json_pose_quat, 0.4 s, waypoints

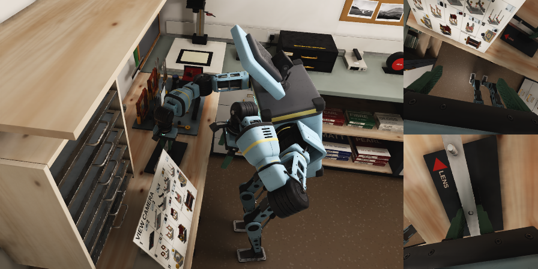R 556 -18 83, -1 -1 -100, 96 -27 0, 25. L 317 289 353, 26 0 -97, 0 -100 0, 110. Base. Camera 457 1071 1175, -5 -73 -68, -100 4 3
{"right": {"position": [0.556, -0.018, 0.083], "rotation": [0.001, 0.797, 0.605, -0.004], "gripper": 0.025}, "left": {"position": [0.317, 0.289, 0.353], "rotation": [0.001, 0.991, -0.001, 0.131], "gripper": 0.110}, "base": [0.000, 0.000, 0.000]}

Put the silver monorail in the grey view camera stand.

{"right": {"position": [0.555, -0.019, 0.069], "rotation": [0.002, 0.797, 0.604, -0.005], "gripper": 0.000}}
